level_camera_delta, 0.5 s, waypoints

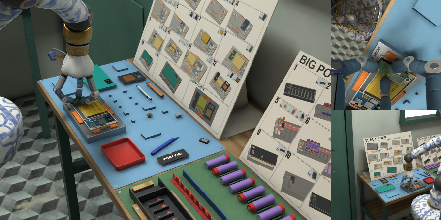R -251 680 1126, -9 99 -6, 85 11 52, 25, tips 0 -22 132, 17 9 132, -18 9 132. Base. Camera 717, 0 53 85, 100 0 0

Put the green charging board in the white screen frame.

R500506499499500500485t500502498i496500499m504497498 B500500500
